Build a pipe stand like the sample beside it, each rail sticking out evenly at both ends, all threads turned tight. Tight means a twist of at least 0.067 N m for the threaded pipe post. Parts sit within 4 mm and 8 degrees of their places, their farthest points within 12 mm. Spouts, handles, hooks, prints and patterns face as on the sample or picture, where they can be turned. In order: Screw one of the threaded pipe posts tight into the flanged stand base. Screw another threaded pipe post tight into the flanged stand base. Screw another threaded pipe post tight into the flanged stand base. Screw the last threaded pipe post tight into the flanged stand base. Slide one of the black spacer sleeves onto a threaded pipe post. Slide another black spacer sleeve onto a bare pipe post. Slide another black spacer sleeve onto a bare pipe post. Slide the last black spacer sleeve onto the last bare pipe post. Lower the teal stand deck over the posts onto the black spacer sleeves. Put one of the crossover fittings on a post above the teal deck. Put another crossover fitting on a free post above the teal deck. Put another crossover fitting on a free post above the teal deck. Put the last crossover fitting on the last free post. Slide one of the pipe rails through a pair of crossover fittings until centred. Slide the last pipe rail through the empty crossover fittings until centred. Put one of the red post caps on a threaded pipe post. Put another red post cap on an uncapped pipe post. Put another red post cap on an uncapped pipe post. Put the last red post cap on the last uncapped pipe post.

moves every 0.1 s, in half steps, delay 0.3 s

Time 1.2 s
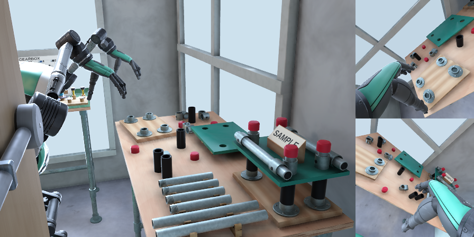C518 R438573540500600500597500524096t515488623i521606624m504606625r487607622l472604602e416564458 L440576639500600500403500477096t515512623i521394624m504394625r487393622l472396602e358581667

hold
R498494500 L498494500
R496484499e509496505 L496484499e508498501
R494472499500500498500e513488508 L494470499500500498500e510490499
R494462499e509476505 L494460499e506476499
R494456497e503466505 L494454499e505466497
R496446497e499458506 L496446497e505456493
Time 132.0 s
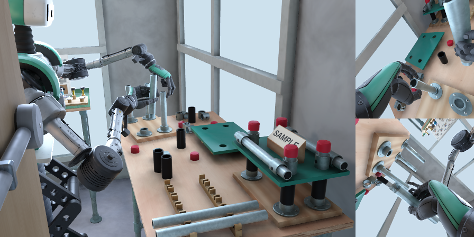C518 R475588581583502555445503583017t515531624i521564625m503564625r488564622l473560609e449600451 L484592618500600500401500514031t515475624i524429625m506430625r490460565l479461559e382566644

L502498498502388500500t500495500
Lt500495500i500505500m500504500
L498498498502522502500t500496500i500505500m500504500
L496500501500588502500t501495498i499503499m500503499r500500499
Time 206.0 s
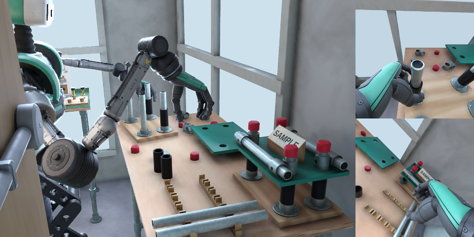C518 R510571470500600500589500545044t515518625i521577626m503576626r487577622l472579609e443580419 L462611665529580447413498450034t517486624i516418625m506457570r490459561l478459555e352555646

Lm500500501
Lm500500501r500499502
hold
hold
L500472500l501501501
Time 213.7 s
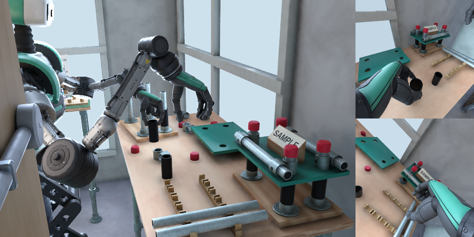C518 R510571470499600500589500545044t515518625i521577626m503576626r487577622l472579609e443580419 L477599550501580440400501499019t514478624i515433625m507455563r490458556l478459551e390585634

L477442588
L477442588
L477442588
L477440588
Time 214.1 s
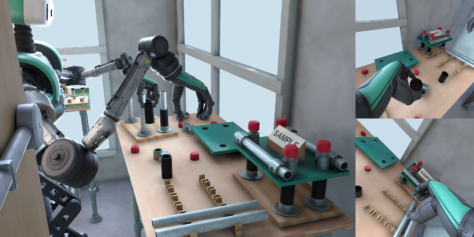C518 R510571470499600500589500545044t515518625i521577626m503576626r487577622l472579609e443580419 L472585571501580440400501499019t514478624i515433625m507455563r490458556l478458551e375571644

L477444588
L477450590
L478464584
L481484572
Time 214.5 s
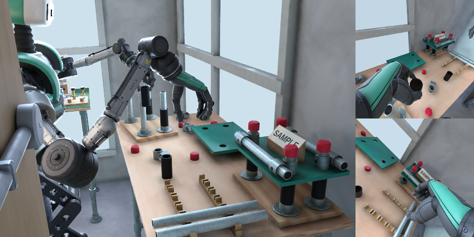C518 R510571470499600500589500545044t515518625i521577626m503576626r487577622l472579609e443580419 L467575587501580440400501500019t514478624i515433625m507455563r490458556l478458551e367564646

L487498551
hold
L499498504
hold
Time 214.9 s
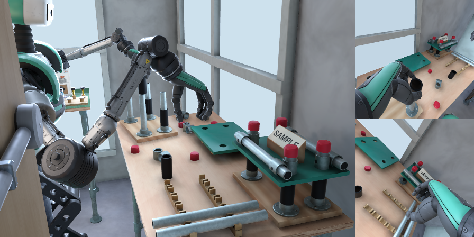C518 R510571470500600500589500545044t515518625i521577626m503576626r487577622l472579609e443580419 L462568606501580440400501500019t514478624i515433625m507455563r490458556l478458551e357555647

hold
L500506500502502502500
L500512500
L500516500502500502500
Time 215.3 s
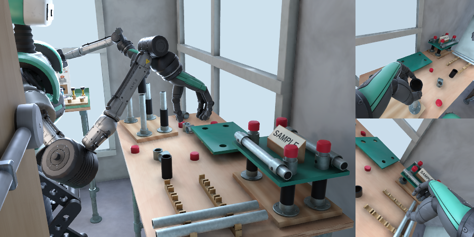C518 R510571470499600500589500545044t515518625i521577626m503576626r487577622l472579609e443580419 L462568608501580440400501500019t514478624i515433625m507455563r490458556l478458551e357555647

L498516498
L498514498
L500512500
hold
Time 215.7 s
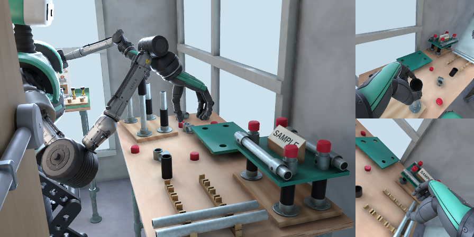C518 R510571470499600500589500545044t515518625i521577626m503576626r487577622l472579609e443580419 L462571608499580440400500500019t514478624i515433625m507455563r490458556l478458551e357556647

hold
hold
L498524500
L498552500
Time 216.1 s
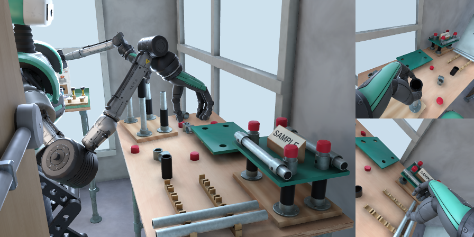C518 R510571470500600500589500545044t515518625i521577626m503576626r487577622l472579609e443580419 L462573608499580440400499500019t514478624i515433625m507455563r490458556l478458551e357556647

L500578500
L500590500
L500600500498500500500
L500600500
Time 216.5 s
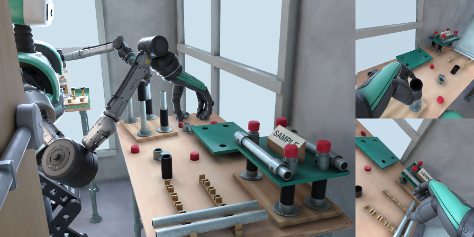C518 R510571470500600500589500545044t515518625i521577626m503576626r487577622l472579609e443580419 L462578608499580440400499500019t514478624i515433625m507455563r490458556l478458551e355555647

L500590500
L500572500
L500546500
L500524500
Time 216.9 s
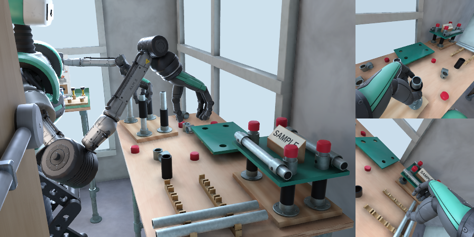C518 R510571470500600500589500545044t515518625i521577626m503576626r487577622l472579609e443580419 L462599607499579439400499500019t515478624i515433625m507455563r490458556l478458551e355558646

L500508500
L500502500t503476493i504523493r500499500
Lt501492498i501508498
L500502500t500501500i499500500r500501500
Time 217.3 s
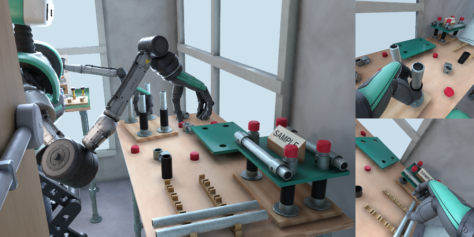C518 R510571470500600500589500545044t515518625i521577626m503576626r487577622l472579609e443580419 L462610607499580439400499500019t514478624i515433625m507455563r490458556l478458551e355562646

Lt500501500i499499500r500501500
Lt500501500i500498500
Lt500501500i500498500
Lt500505500i500495500m500500502r500500501l500501501
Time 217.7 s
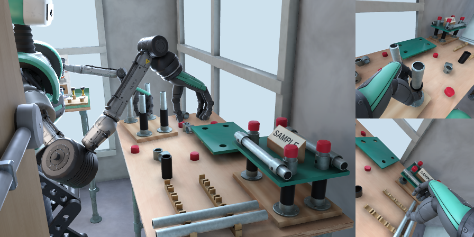C518 R510571470500600500589500545044t515518625i521577626m503576626r487577622l472579609e443580419 L463610608500580439400500500021t515479624i515432625m507455563r490457556l478458551e355562646

Lt500509500i500490500m500501506r500501504
Lt500506500l500501504
Lm500500506r500501507l501501503
Lm500500506l501501506
L500498500t501499500r500500504
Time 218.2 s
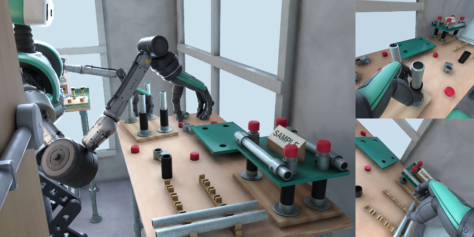C518 R510571470500600500589500545044t515518625i521577626m503576626r487577622l472579609e443580419 L462611608499580440400499500031t515486624i515423626m507456566r490459558l478459552e355562646

Lr500500502l500501504
Lr500500502l500500502
hold
hold
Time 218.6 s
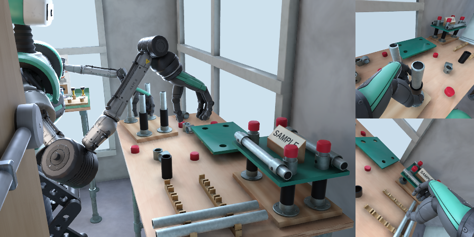C518 R510571470500600500589500545044t515518625i521577626m503576626r487577622l472579609e443580419 L463611607499580440400499500034t515487624i515420625m507456573r490460564l479461557e355562646

L500472500
L500442500
L500414500m500500501
L498400498t500501500i500499500
L501402492
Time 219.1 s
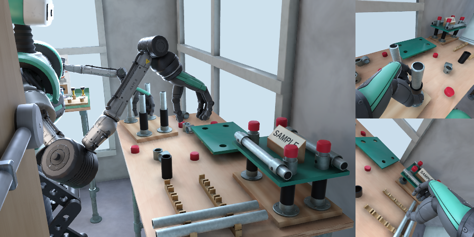C518 R510571470499600500589500545044t515518625i521577626m503576626r487577622l472579609e443580419 L463609607500580439400500500034t515487624i515420625m507456574r490460566l478461559e355561646

L505418480
L515458452e526518502
L525496423
L530520405
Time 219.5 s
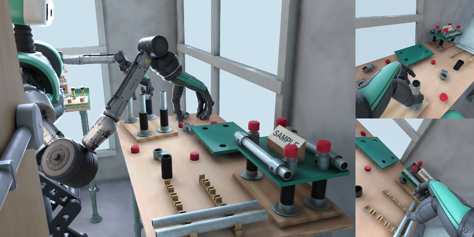C518 R510571470500600500589500545044t515518625i521577626m503576626r487577622l472579609e443580419 L463587606500580440400500500034t515487624i515419625m507456574r490460566l478461559e355557646

L531528399
L529530399500500498500
L529530399
L529532399
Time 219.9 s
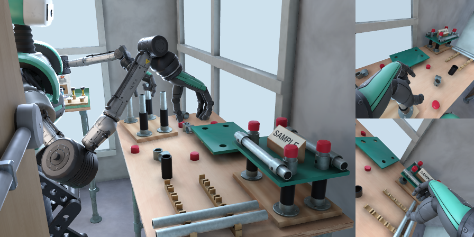C518 R510571470500600500589500545044t515518625i521577626m503576626r487577622l472579609e443580419 L468587590499580440400499500035t515487624i515419625m507456574r490460566l478461559e366567646

L531530399
L531530399
L531530399
L529530401e567538453
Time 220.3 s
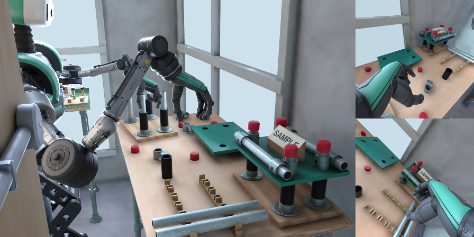C518 R510571470500600500589500545044t515518625i521577626m503576626r487577622l472579609e443580419 L474593569499580440400500501035t515487624i515419625m507456574r490460566l478461559e381578640

L529530401e566534447
L529530401e563534440
L531530399e562532434
L531530399e556528431
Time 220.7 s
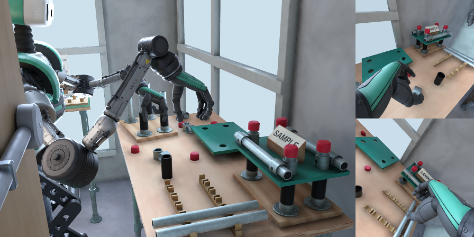C518 R510571470500600500589500545044t515518625i521577626m503576626r487577622l472579609e443580419 L480599550499580440400499501035t515487624i515419625m507456574r490460566l478461559e392585633

L530530403e551526429
L524526417e539520437
L519520436500498498500e529514452
L511510467
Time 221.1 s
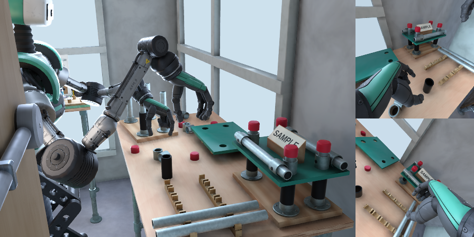C518 R510571470500600500589500545044t515518625i521577626m503576626r487577622l472579609e443580419 L487606526499580440400500501035t515487624i515419625m507456574r490460566l478461559e409593615

L503504490
L500500502
hold
hold
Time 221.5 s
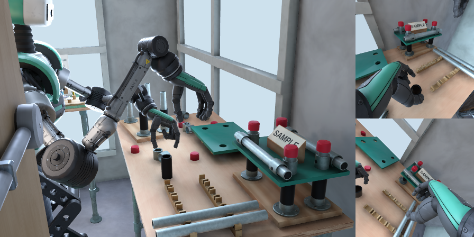C518 R510571470499600500589500545044t515518625i521577626m503576626r487577622l472579609e443580419 L490610515500580440400500500035t515487624i515419625m507456574r490460566l478461559e413594608

hold
L500526500
L500550500
L500558500
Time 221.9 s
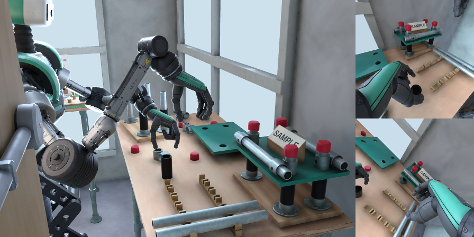C518 R510571470500600500589500545044t515518625i521577626m503576626r487577622l472579609e443580419 L490610515500580440400501500035t515487624i515419625m507456574r490460566l478461559e413594608

L500548500498500500500
L498530500
hold
L500500500
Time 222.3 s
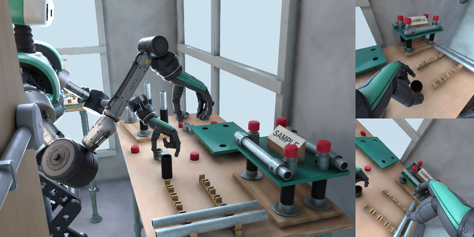C518 R510571470499600500589500545044t515518625i521577626m503576626r487577622l472579609e443580419 L491619515500580440400500500035t515487624i515419625m507456574r490460566l478461559e410597607

hold
Lt500497500i500503500
Lt500495500i500505500
Lt500495500
Lt500496500i500505500
Lt500496500i500505500
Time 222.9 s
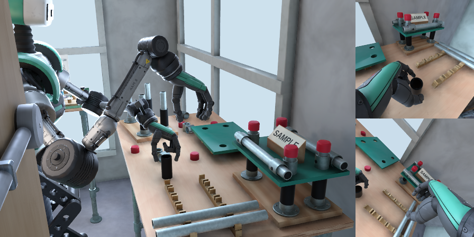C518 R510571470500600500589500545044t515518625i521577626m503576626r487577622l472579609e443580419 L491622515500580439400501500032t515485624i515421625m507456574r490460566l478461559e409599607

Li500505500
Lt500496500i500505500
Lt500496500i500505500
Lt500496500i500501500
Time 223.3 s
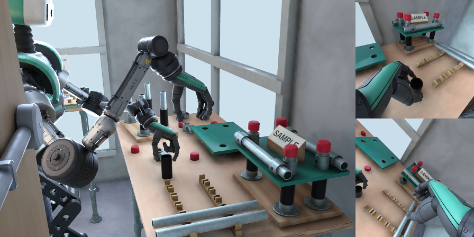C518 R510571470500600500589500545044t515518625i521577626m503576626r487577622l472579609e443580419 L491622515500580439400501500025t515481624i515426625m507456574r490460566l478461559e409599607

Lt499500500i500502500
Lt500489498i501513497m500500498r500500499l501500499
Lt501478494i503524493m500500497r500500497l501500497
Lt503469490i505531488m500500497
Lm500500497r500500497
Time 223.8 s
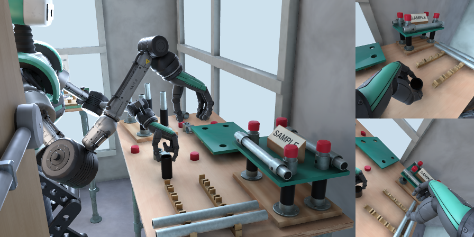C518 R510571470500600500589500545044t515518625i521577626m503576626r487577622l472579609e443580419 L491622515500580439400501500021t515478624i515429626m507456574r490460566l478461559e409599607

Lt503469490i503531488m500500497r500500497l501500498
Lt504470490m500500497l501499498
Lt506470490m500500497r500500497l500499498
L500494500t510470489i491529487m500500497r500500497l500500498
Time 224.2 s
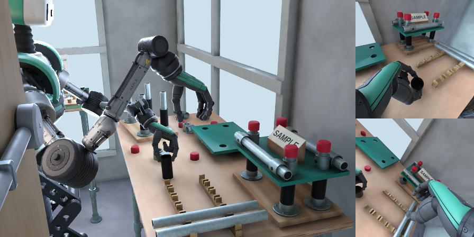C518 R510571470500600500589500545044t515518625i521577626m503576626r487577622l472579609e443580419 L491622515500580439400500500017t514476624i523432626m507456571r490460563l479461556e409599607

L499474504t514470490i490529487m500500497l500500498
L496450514t516470489m500500497r500499497l500499498
L486438538t515469489i499530487m500500497l500499498
L474438567t508468489i503528489m500499498e479470560
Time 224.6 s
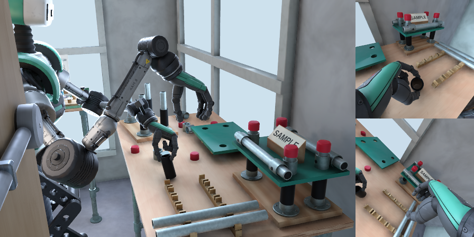C518 R510571470499600500589500545044t515518625i521577626m503576626r487577622l472579609e443580419 L491620515500580440400500500017t510476624i521432626m507456566r490460559l479460553e409598607

L469440586t500468489i505527490m500499498r500499499l500499499e465464574
L466444594t497469489
L466446596
L466448596t496469490i504529489r499499499
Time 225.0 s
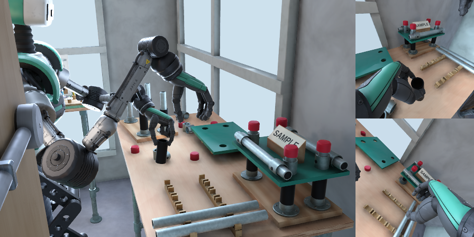C518 R510571470499600500589500545044t515518625i521577626m503576626r487577622l472579609e443580419 L486608527501580440400501500018t525477624i515432625m507455563r490459557l478459551e406593618

L466448594
L466448594
L466448596
L466448596
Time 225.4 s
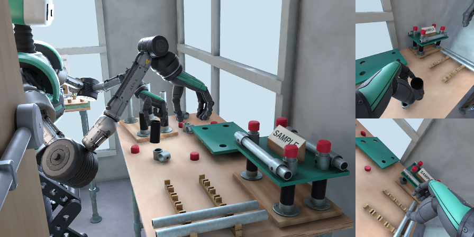C518 R510571470499600500589500545044t515518625i521577626m503576626r487577622l472579609e443580419 L480598545501580440400501500018t521476624i514432625m507455563r490458556l478458551e397587629

L466446596
L466446596
L466446596
L466448596
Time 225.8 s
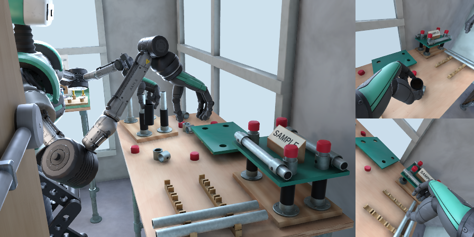C518 R510571470499600500589500545044t515518625i521577626m503576626r487577622l472579609e443580419 L473587564501580440400501500018t518477625i514432625m507455563r490458556l478458551e383577640

L468448596t500469489i505530488r500499500
L468448596
L465452598
L465462600t510470490i490529487
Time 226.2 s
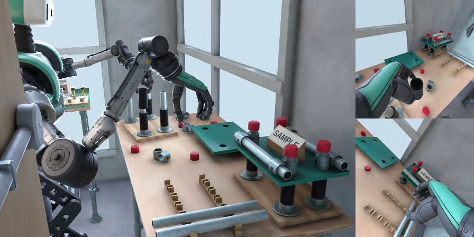C518 R510571470499600500589500545044t515518625i521577626m503576626r487577622l472579609e443580419 L465577584501580439400501500018t518477625i515432625m507455563r490458556l478458551e367566646

L465474602t516472490i486528486
L463486604t519473490i490531485
L463494604t517469489i500530488e459454488
L463498604e473476490
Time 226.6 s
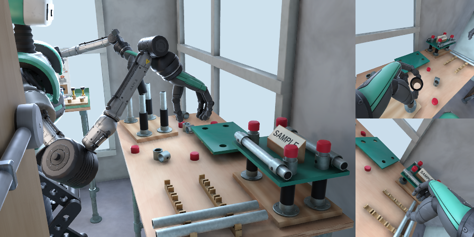C518 R510571470499600500589500545044t515518625i521577626m503576626r487577622l472579609e443580419 L458568605501579439400501500015t506474623i524433626m507455563r490457556l478458551e354552646

L462500606t503468489i501529489e485484494
L462504606500502502500i496531487e494492497
L462500606
L463502602i505528490
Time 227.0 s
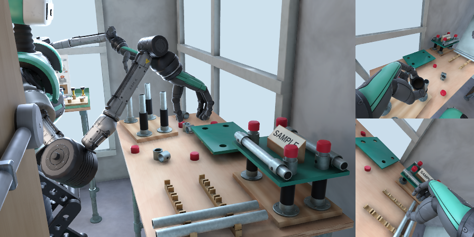C518 R510571470500600500589500545044t515518625i521577626m503576626r487577622l472579609e442580419 L450567627501579439400501500018t522477624i526432626m507455563r490457556l478458551e344541644

L469504586
L476508565t499469489i505528489
L487506534
Lt497470490i505529489
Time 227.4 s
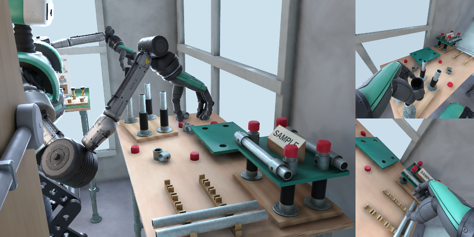C518 R510571470500600500589500545044t515518625i521577626m503576626r487577622l472579609e442580419 L443567649501579439400501500018t523476624i515432625m507455563r490457556l478458551e344541644

hold
L500498498
hold
L498498500508498497500
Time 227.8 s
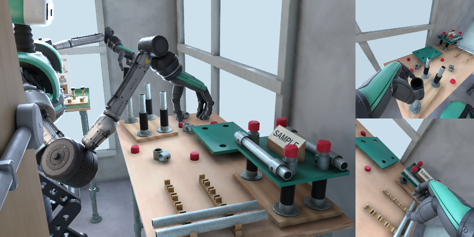C518 R510571470500600500589500545044t515518625i521577626m503576626r487577622l472579609e442580419 L440569656500579439400501501018t522476624i514432625m507455563r490457556l478458551e345543644

L497498495517498494500t499469489i505530488
L497498493522496491500
L497500495520496491500
L496498497
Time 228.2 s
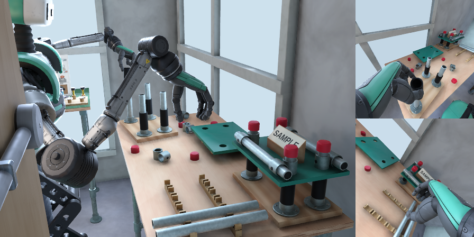C518 R510571470499600500589501545044t515518625i521577626m503576626r487577622l472579609e442580419 L440569656502582442400502500018t520476624i514432625m507455563r490457556l478458551e345542644

L498498500504500499500t508470490i496531487
Lt511471490
L502498500t512470489i496531486
hold
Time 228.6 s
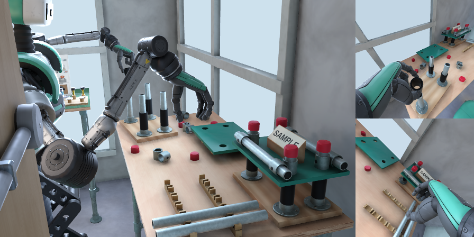C518 R510571470500600500589500545044t515518625i521577626m503576626r487577622l472579609e442580419 L440569655507587451400507498016t511475624i524432626m507455563r490457556l478458551e339536641

L498498498498500500500t510470489
L498500500496500499500i503530488
L500500502492500499500t502469489i504528489
L500502502490500501500
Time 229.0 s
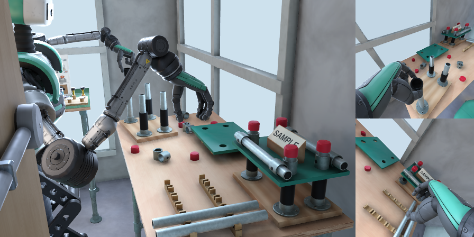C518 R510571470499600500589500545044t515518625i521577626m503576626r487577622l472579609e442580419 L440569655507587452400507499018t519477624i516432625m507455563r490457556l478458551e339536641

L500506502488500500500t498469489
L500510500492502501500
L500512500
L500512500t497469489i505529489
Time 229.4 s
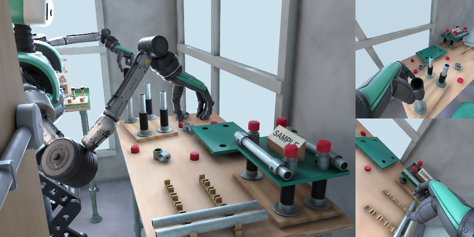C518 R510571470500600500589500545044t515518625i521577626m503576626r487577622l472579609e442580419 L440570656507584446400507498018t523477624i514432625m507455563r490457556l478458551e340538642

L500516500
hold
L499514504t495470490
hold
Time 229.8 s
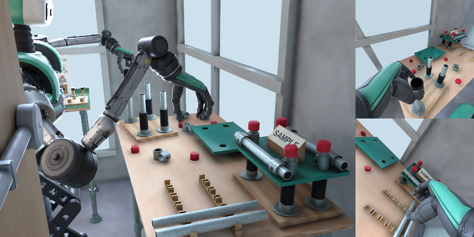C518 R510571470500600500589500545044t515518625i521577626m503576626r487577622l472579609e442580419 L440571655507583444400507499018t522476624i514432625m507455563r490457556l478458551e341538642

hold
L500506502
L500498502t493470489i505530488
L502492502
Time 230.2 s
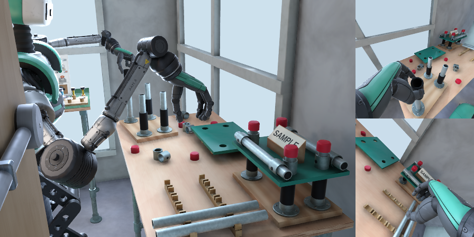C518 R510571470500600500589500545044t515518625i521577626m503576626r487577622l472579609e442580419 L440571655507583444400507499018t522476624i515432625m507455563r490457556l478458551e341538642

L502486502
L500488500t505470490
Lt516472491
Lt520473491i489527487
